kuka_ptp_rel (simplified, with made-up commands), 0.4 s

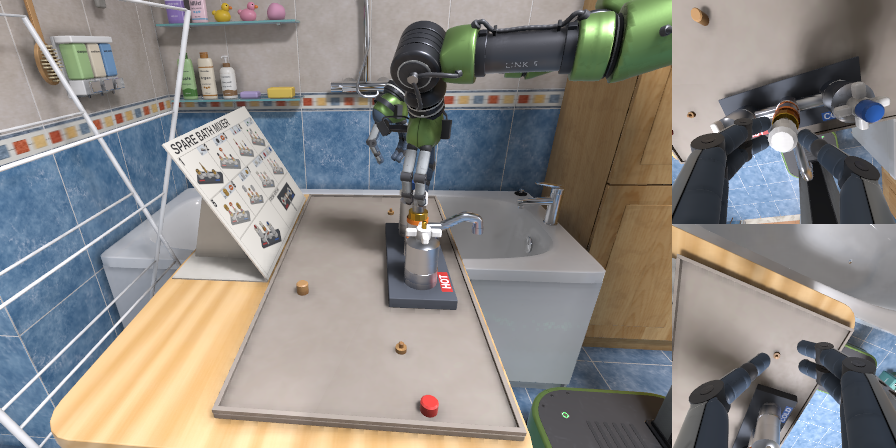R joints 13 24 67 29 -61 132, 660 -308 143, 0 0 -100, -88 -47 0, 29, tips 0 -24 146, 12 23 147, -12 23 146. L joints -18 33 55 35 -90 86, 610 -8 157, 3 8 -100, -37 -93 -8, 29, tips 0 24 145, 12 -23 146, -12 -23 147. Torso joints 791. Base. Camera 686 650 406, 11 -90 -43, -99 -11 -3

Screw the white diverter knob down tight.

R: PTP_REL {A1 -0.02, A2 0.03, A3 -0.05, A4 -0.01, A5 0.02, A6 0.01}
L: PTP_REL {A1 -1.45, A2 7.79, A3 -13.80, A4 -9.70, A5 -14.03, A6 -35.50}
L: GRIP(22.8)
L: SET_thumb({thumb_x 0.0, thumb_y -0.6, thumb_z 0.2})
L: SET_index({index_x 0.0, index_y 1.1, index_z 0.0})
L: SET_middle({middle_x 0.0, middle_y 1.2, middle_z 0.0})
